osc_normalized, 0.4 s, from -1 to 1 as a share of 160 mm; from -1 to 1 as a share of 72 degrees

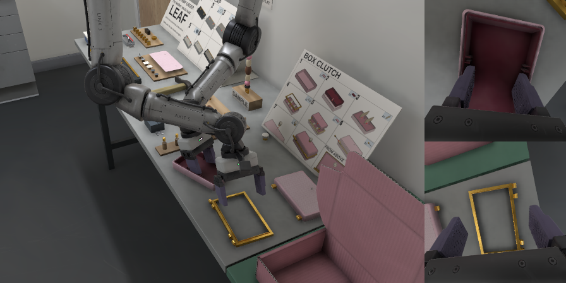R 459 -81 112, 45 -4 -89, -10 -99 0, 94. L 214 -68 29, 36 14 -92, 38 -93 0, 58. Base. Camera 1148 -534 871, -72 38 -59, 47 89 1

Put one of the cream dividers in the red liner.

[0.000, 0.000, 0.000, 0.000, 0.000, 0.000, -1.00, 0.003, 0.000, 0.072, 0.000, 0.000, 0.000, -0.24, 0.000, 0.000, 0.000]
